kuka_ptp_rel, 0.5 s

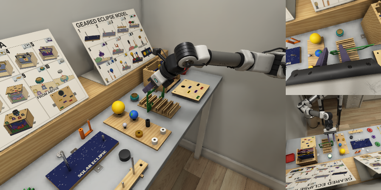R joints 65 72 -87 124 -134 74 49, 785 4 878, 65 11 -75, 16 -99 0, 36. Torso joints 606. Base. Camera 348 462 1260, 60 -58 -55, -71 -70 -4

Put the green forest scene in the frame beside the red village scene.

PTP_REL {A1 0.08, A2 -0.46, A3 -0.65, A4 -0.10, A5 -0.76, A6 -0.34, A7 0.07}
GRIP(0.0)
